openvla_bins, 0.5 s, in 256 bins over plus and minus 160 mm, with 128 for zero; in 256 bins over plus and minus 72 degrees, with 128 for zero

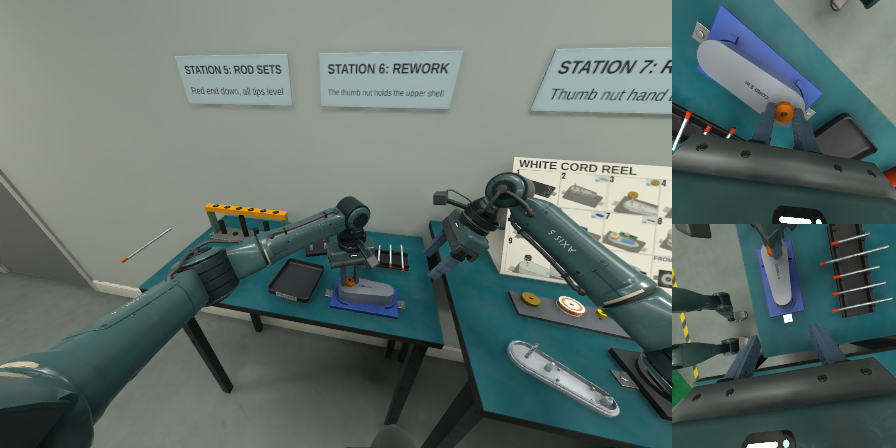R 222 88 520, -43 71 56, 19 -53 82, 68. L 37 150 608, 0 84 55, -97 13 -20, 25. Base. Camera 530, 0 -84 -55

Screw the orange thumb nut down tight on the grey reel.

128 128 128 128 128 128 158 128 128 128 128 215 185 0 128 128 128
